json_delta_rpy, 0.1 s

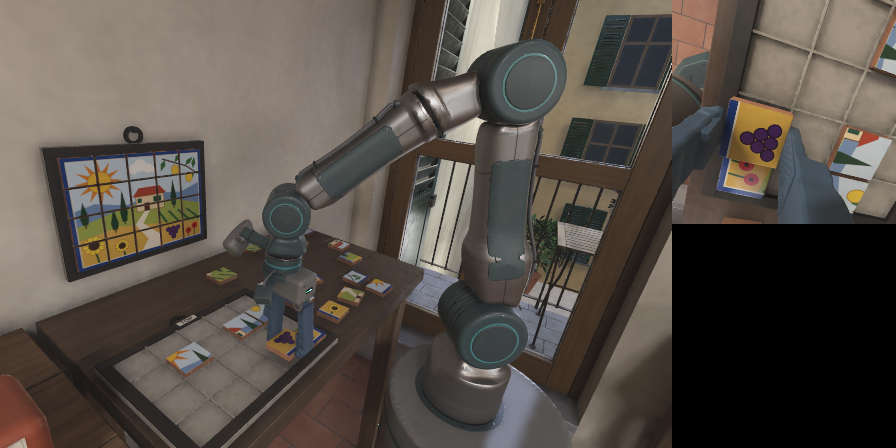R 352 191 909, 5 -1 -100, 100 -5 5, 55. Base. Camera 27 610 1332, 44 -83 -35, -86 -50 10

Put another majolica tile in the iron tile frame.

{"arm": {"position": {"x": -0.3, "y": -1.8, "z": -0.4}, "grip": 0.54}}
